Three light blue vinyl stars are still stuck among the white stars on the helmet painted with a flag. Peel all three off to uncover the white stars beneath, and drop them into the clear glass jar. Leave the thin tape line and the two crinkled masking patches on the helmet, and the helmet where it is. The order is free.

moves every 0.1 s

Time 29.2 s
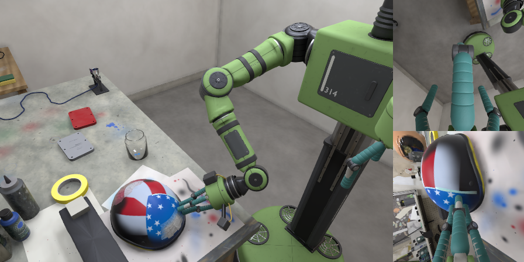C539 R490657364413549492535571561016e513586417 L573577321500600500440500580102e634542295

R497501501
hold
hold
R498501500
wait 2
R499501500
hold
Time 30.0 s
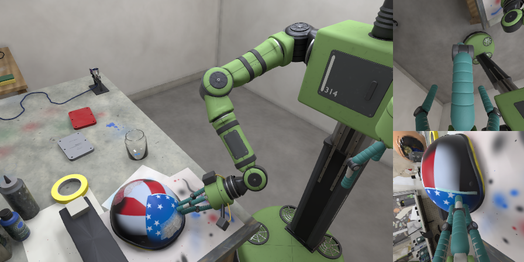C539 R490657364413549492535571561016e513586418 L573577321500600500440500580102e634542295

R499501500500500500496
hold
hold
hold
hold
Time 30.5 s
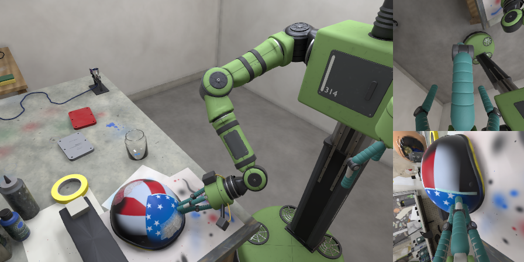C539 R490657365413549492535571561012e513586418 L573577321500600500440500580102e634542295

hold
R500500500
hold
R501500501
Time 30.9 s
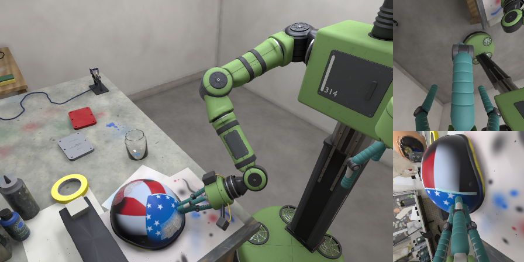C539 R490657365413549492535571561012e513586418 L573577321500600500440500580102e634542295

R501499501
R502499501
R503497502
R506496503
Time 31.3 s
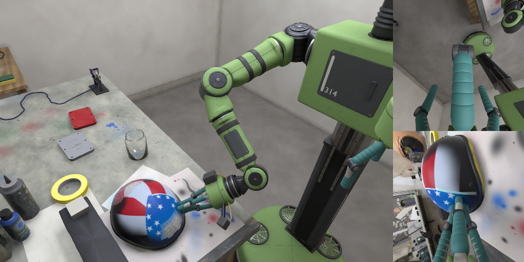C539 R490657365413549492535571561012e513586418 L573577321500600500440500580102e634542295

R509494504
R511493504
R509494503
hold
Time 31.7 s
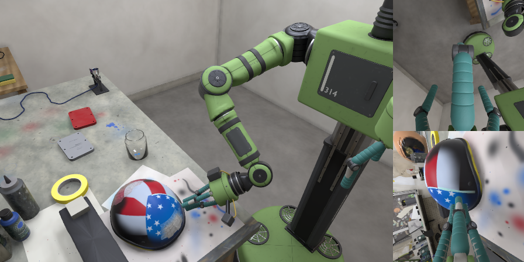C539 R493654366413549492535571561012e513585418 L573577321500600500440500580102e634542295

R502499500500500500500
R501500500
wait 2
R498502498500500500503
R495503496500501500500
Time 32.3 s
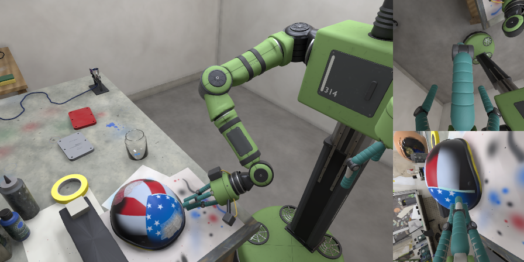C539 R494654366413549492535571561014e513585418 L573577321500600500440500580102e634542295

R493505495501502500500
R492505495
R492505497
R494504498501501499500
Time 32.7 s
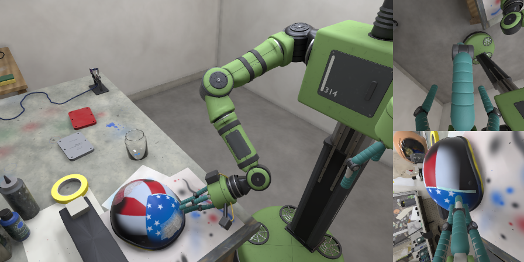C539 R491656365413549494536571561015e514586417 L573577321500600500440500580102e634542295

R496503499500501499500
hold
hold
R500500500
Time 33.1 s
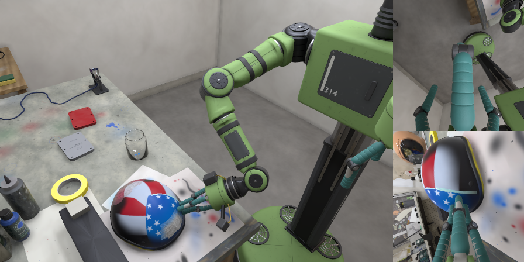C539 R490657364413550495537571561015e514586417 L573577321500600500440500580102e634542295

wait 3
R499500501501500501500
R498500500
R497501500
hold
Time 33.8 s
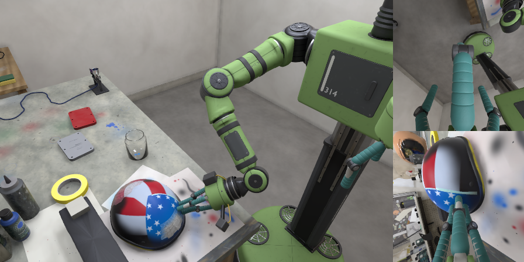C539 R490656365413549495536570561015e514586417 L573577321500600500440500580102e634542295

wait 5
R499501500
hold
hold
R499501500500502500500
R499501500501503500500
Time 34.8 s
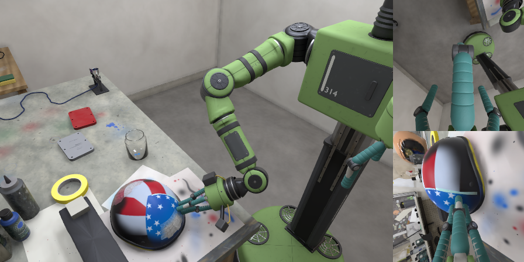C539 R490657364413549496536570561015e514587417 L573577321500600500440500580102e634542295

hold
hold
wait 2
R499501500500499500500
R499501500499498500500
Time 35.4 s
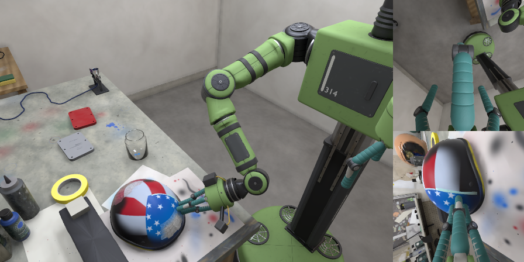C539 R490657364413549498537570561015e514587416 L573577321500600500440500580102e634542295

hold
hold
hold
hold
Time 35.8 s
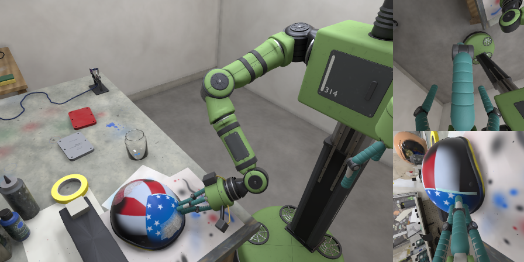C539 R490657365413549496536571561015e514587416 L573577321500600500440500580102e634542295

R499501500500500500495
hold
R499501500500500500495
hold
hold
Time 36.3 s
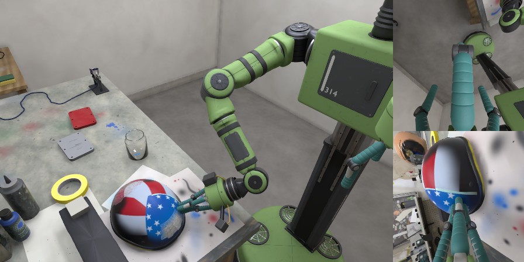C539 R490657365413549496536571561009e514587416 L573577321500600500440500580102e634542295

hold
hold
R499500500500500500504
hold
